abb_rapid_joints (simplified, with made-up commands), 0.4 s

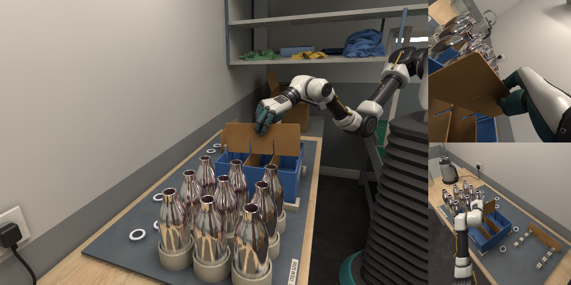R joints 46 -1 83 -1 -65 -25, 708 -237 1128, 49 -25 -84, 85 34 39, 0, tips 9 44 121, 24 49 125, 7 56 126, -10 43 56, -22 42 50. Torso joints 405. Base. Camera 1222 406 1409, -43 -83 -36, -88 48 -5
MoveAbsJ [46.4,-1.2,83.4,-1.1,-64.7,-25.0], v10, fine, tool0;
g_MoveTo 0.0;
Set_thumb [8.9,43.9,121.4];
Set_index [23.5,48.8,124.7];
Set_middle [6.6,55.6,125.7];
Set_ring [-10.1,43.4,55.6];
Set_little [-22.1,41.8,50.4];
Set_torso [405.4];
Set_base [0.0,0.0,0.0];

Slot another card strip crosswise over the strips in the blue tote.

MoveAbsJ [45.7,-1.2,83.5,-1.8,-62.8,-26.3], v10, fine, tool0;
Set_thumb [29.4,91.8,81.4];
Set_index [16.3,26.0,111.3];
Set_middle [3.6,21.5,96.7];
Set_ring [-10.2,43.7,55.5];
Set_little [-21.7,41.9,50.3];
Set_base [0.2,0.1,0.0];
